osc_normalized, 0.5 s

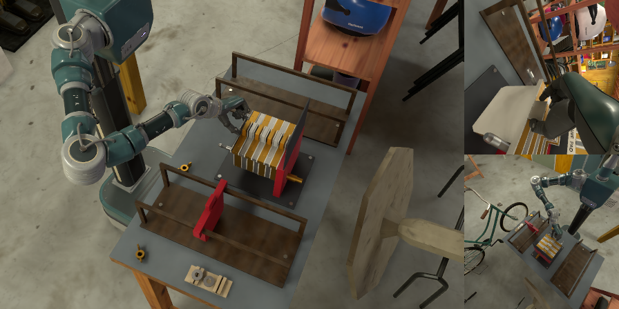R 481 11 991, 56 10 -82, -13 99 3, 23, tips 15 20 124, 15 72 125, 7 44 70, -10 41 62, -22 40 57. Base. Camera 878 -735 2048, -28 49 -82, 86 50 0

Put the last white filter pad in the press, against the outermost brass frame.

[0.000, 0.000, 0.000, 0.000, 0.000, 0.000, 0.55, -0.007, -0.019, 0.003, -0.002, 0.012, 0.003, 0.000, 0.000, 0.000, 0.000, 0.000, 0.000, 0.000, 0.000, 0.000, 0.000, 0.000, 0.000]
